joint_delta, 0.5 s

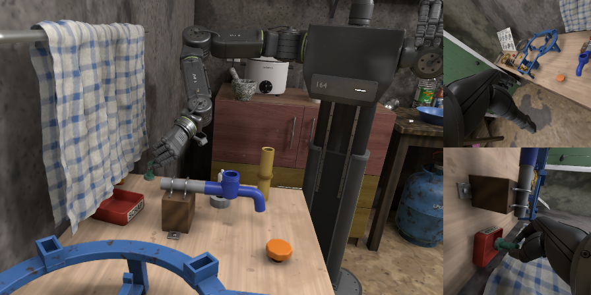R joints 91 60 -124 102 2 -43 43, 603 -354 966, 51 -61 -61, 76 65 -1, 3, tips 12 28 104, 13 49 105, 5 38 53, -9 36 47, -19 36 42. L joints -10 135 46 124 110 -66 64, 411 167 1307, 0 0 -100, -100 0 0, 81, tips 13 10 103, 18 -89 104, 3 -89 105, -11 -90 102, -24 -88 86. Torso joints 799. Base. Camera 1178 146 1315, -82 -43 -36, -49 87 6

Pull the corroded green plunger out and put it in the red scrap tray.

R459486526449478529514497t503517494i503483493m500500500r500499501l500500500 L500500500501500500501500 B500500500
